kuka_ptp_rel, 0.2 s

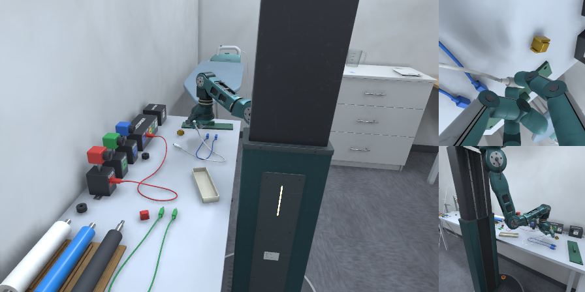R joints -53 9 101 4 -113 25, 352 324 64, 49 32 -81, 72 38 58, 20, tips 0 30 106, 11 6 155, -11 6 155. Torso joints 730. Base. Camera -884 119 596, 89 7 -45, 10 -99 4

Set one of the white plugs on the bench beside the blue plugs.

PTP_REL {A1 4.32, A2 2.27, A3 -3.98, A4 1.23, A5 0.02, A6 8.82}
GRIP(4.9)
